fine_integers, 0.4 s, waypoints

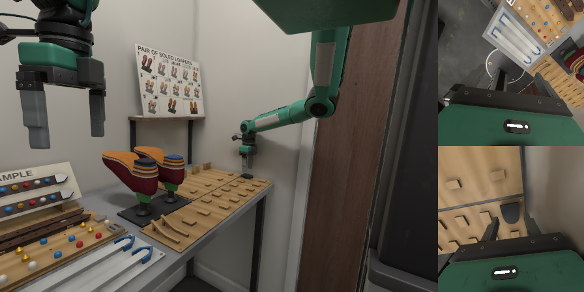R 430 -624 55, 0 -4 -100, 2 -100 4, 55. L 340 193 301, 0 0 -100, 50 -86 0, 110. Base. Camera -37 343 353, 55 -82 -18, -83 -56 5
42989,-62401,5511,31058,297,51,5512,33973,19251,30083,30325,8179,-27,11000,0,0,0

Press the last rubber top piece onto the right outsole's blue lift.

42999,-62298,2398,31064,294,41,5512,34022,19241,30061,30318,8178,-28,11000,6,15,-1
